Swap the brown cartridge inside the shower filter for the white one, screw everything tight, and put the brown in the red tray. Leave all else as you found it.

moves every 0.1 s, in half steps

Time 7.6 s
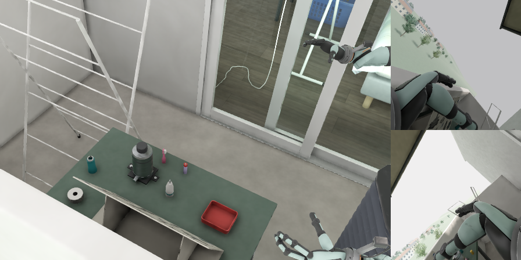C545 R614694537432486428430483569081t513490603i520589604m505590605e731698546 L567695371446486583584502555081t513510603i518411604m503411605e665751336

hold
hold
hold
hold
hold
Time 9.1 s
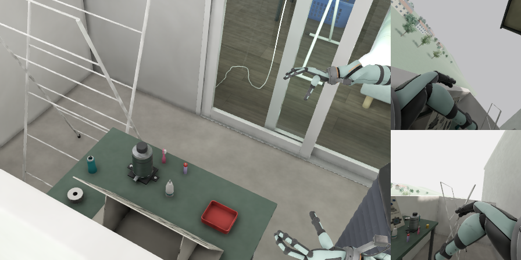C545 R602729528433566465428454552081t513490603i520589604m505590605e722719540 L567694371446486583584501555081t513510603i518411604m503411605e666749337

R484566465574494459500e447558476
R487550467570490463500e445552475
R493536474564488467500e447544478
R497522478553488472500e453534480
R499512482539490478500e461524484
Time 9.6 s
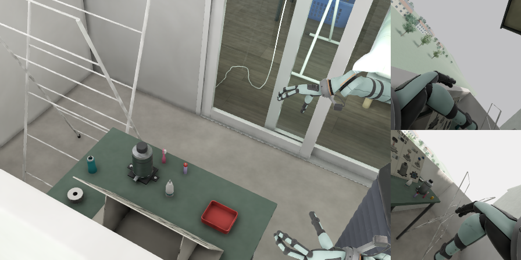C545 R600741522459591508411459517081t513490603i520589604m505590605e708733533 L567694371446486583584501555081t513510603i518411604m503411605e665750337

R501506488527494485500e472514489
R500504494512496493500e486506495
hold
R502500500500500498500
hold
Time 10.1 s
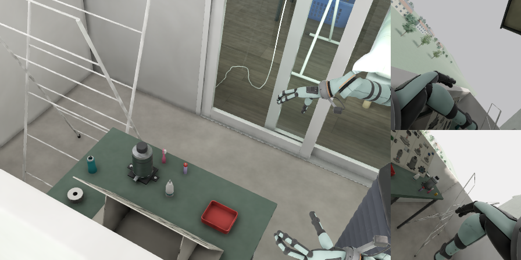C545 R600742521464592515408463511081t513490603i520589604m505590605e704735531 L567694371446486583584501555081t513510603i518411604m503411605e665750336

hold
B500499501
B501495506
B503488513
B504482520
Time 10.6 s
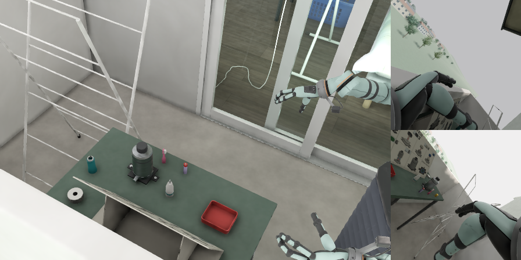C545 R597741521464592515408463508081t513490603i520589604m505590605e701735534 L568695370444486581582501557081t513510603i518411604m503411605e667750339

L500500508 B506476527
B508469533
B509463539
B510459546
R500502504 B512454552
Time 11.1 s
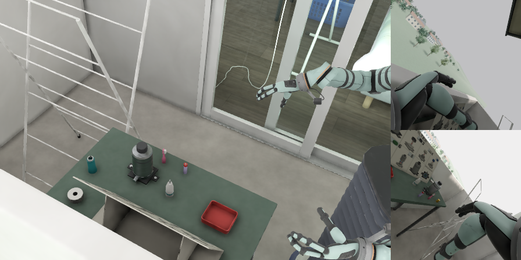C545 R580741526462592509407463494081t513490603i520589604m505590605e682735553 L574694373432486572573501569081t513510603i518411604m503411605e676750354

B514449556
B515445561
B516442565
B517438568
B518436571
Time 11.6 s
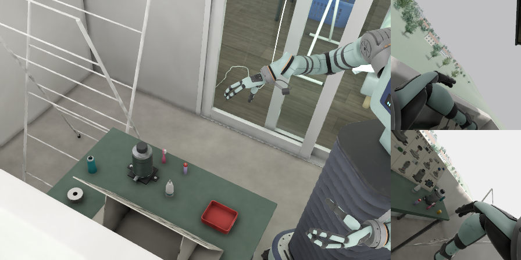C545 R550741528461592499412463472081t513490603i520589604m505590605e645735578 L583694378416486553553501585081t513510603i518411604m503411605e686750384

B519434573
B519433575
B519432576
B519432576
B519433575
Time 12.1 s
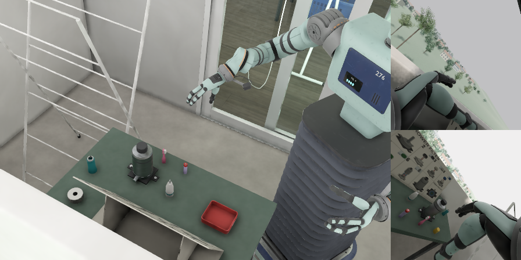C545 R516742520463592488424463447081t513490603i520589604m505590605e593735595 L591694386405486527527502596081t513510603i518411604m503411605e688750421

B519433574
B518435572
B518438569
B517441565
B515444562
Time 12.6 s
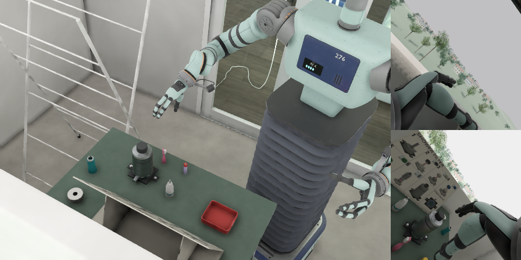C545 R488742504468592478440463429081t513490603i520589604m505590605e541735597 L596694395401486500500502600081t513510603i518411604m503411605e680750455

B514448558
B513452553
B511457547
B509462541
B508468536
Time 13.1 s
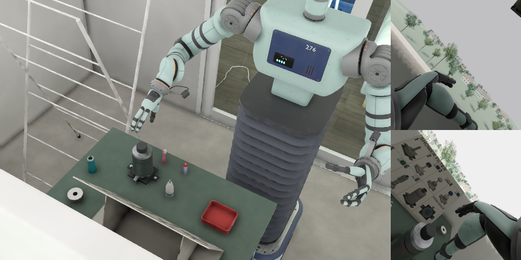C545 R471742489473592473455463419081t513490603i520589604m505590605e504735590 L598694402403486482481502598081t513510603i518411604m503411605e669750478

B506474529
B505480522
B503486515
B501493508
hold
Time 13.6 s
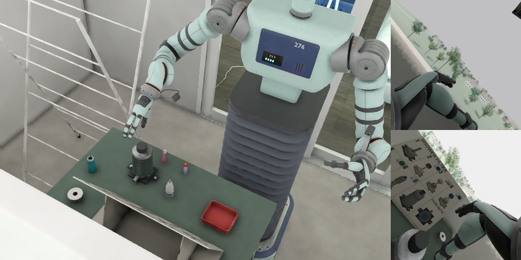C545 R466742484474592471460463416081t513490603i520589604m505590605e491735585 L598694405404486475475502597081t513510603i518411604m503411605e663750486

hold
hold
hold
hold
hold
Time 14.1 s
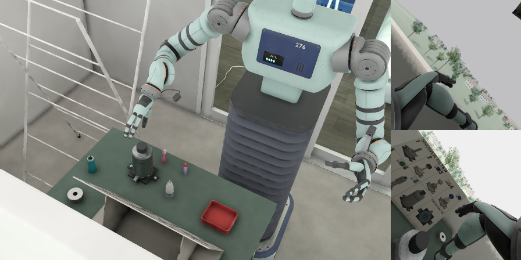C545 R467742484474592471460463416081t513490603i520589604m505590605e491735585 L599694405404486476475501597081t513510603i518411604m503411605e663750486

hold
hold
R506504498508492494500
R512508495516482491500
R512508495521478489500
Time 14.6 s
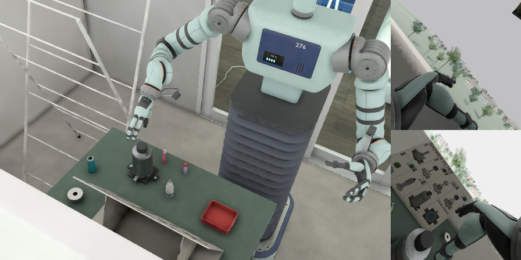C545 R469743483481595477466471410081t513490603i520589604m505590605e487732584 L599694405404486476475501597081t513510603i518411604m503411605e663750486

R510508496521478487500
R506510496519480487500
R504514496519480487500
R502516498521478489500
R500516498519480489500
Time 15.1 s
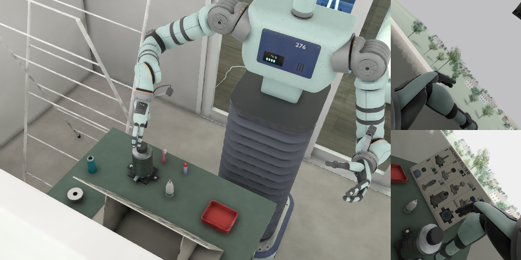C545 R471747482495600493483493402081t513490603i520589604m505590605e477722580 L599694404404486476475501597081t513510603i518411604m503411605e663750486

R500522498515484489500
R500526500510488492500
R500518502506494496500
hold
hold
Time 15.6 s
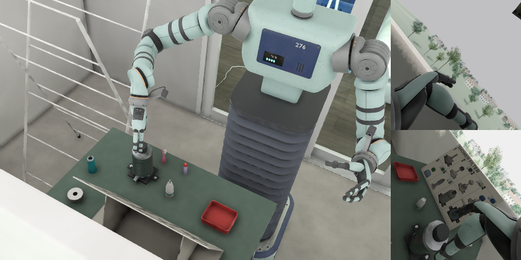C545 R470751483500600500490500400081t513490603i520589604m505590605e474720578 L599694404404486476475501597081t513510603i518411604m503411605e663750486

R502522500t500502501i500495501m500497500
R502546498t500504501i500492501m500495500
R502558500t500505501m500495500
R502562502t500505501i500495500m500495500e528536501
R502552502i500495500m500495500
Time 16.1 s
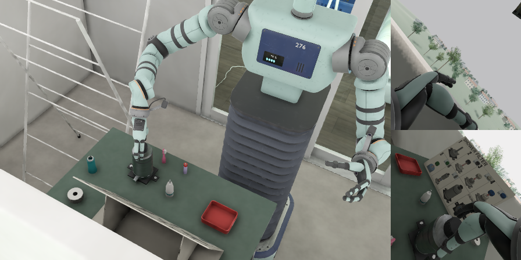C545 R471764482501600500490500401075t513494604i520580605m505583605e479726578 L599695404404486476475501597081t513510603i518411604m503411605e663750486

R502536500t500503500i500495500m500495500
R500520500t500503500i500495500m500495500
Rt500498499i501500500m500495500
Ri500501500m500495500
R500500502500498502500m500495500
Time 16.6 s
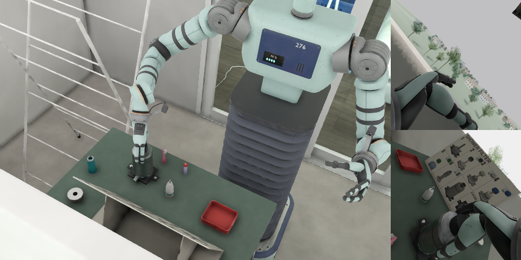C545 R471768482500600500490500400070t513494604i520578605m505577605e481729578 L599694404404486476475501597081t513510603i518411604m503411605e663750486

R500500502500494500500t500503501i500499500m500499500
R502500502500490500500t500515502i499493501m500495500
R502500502500482500500t501527501i499487500m500489499
R502500500500470500500t501533499i499483500m500484498
R502500500500454500500
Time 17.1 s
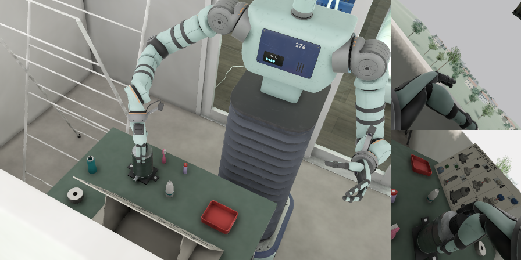C545 R470768482500600500510500400064t516500605i519576606m504575605e479726577 L599694405404486476475501597081t513510603i518411604m503411605e663750486

R502500500500438500500t498530498i500483499e481482477
R502500500500424500500t497530498
R502500502500416500500
R500500502502414500500
R500500500502414500500e485488429
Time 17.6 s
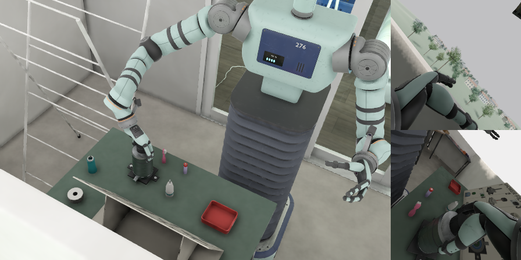C545 R471768482500600500575500434063t512500605i521576605m505576605e473721566 L599695404404486475475501597081t513510603i518411604m503411605e663749486

R500500500500416500500
R500500500500424500500
R498500500502454502500
R498500500502484502500
hold
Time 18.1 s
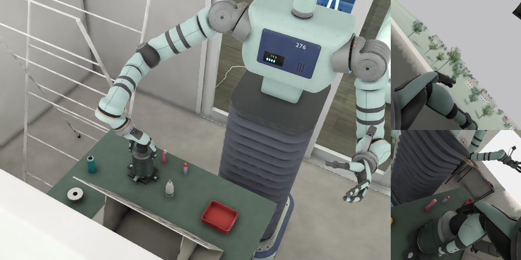C545 R471767482500600499596500474063t513500605i521576605m505576605e471719553 L599694404404486476475501597081t513510603i518411604m503411605e663750486

hold
R510500494502506502500t500522500i498487500m500488498
R519500487502510502500t500508501i499496501m500496500
R515500475500516500500t500501500i500502500m500502500
R512498462500524500500t499503501i500505500m500505501
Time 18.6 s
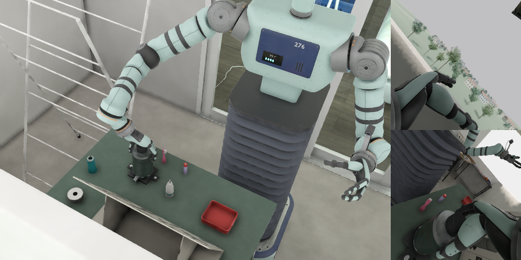C545 R472768479500600500594500465070t513492603i521574606m505574605e472719553 L598694405404486476475502597081t513510603i518411604m503411605e663750486

R516498455500528500500t499504501i501505499m500506500
R522498451500532502500t501506502i500504500m500504500
R532498457500534502500t503506503i500504500m500504500
R541498470498534500500t506507503
R545500488498534500500t509506503
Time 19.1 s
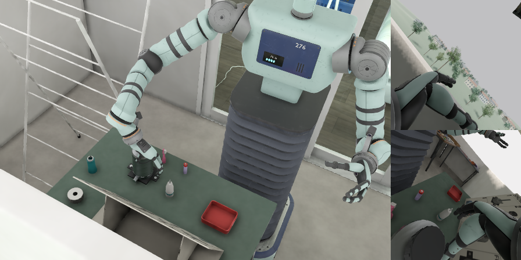C545 R479767467500600500580500440073t506495604i521581606m506580606e474722549 L599695404404486475475501597081t513510603i518411604m503411605e663750486

R544502506500534502500t511505502
R533504526500534500500t513501502
R520502539498534500500t513496500e509516562
R500500544498534500500t509491499
R482500545500534500500t504489498
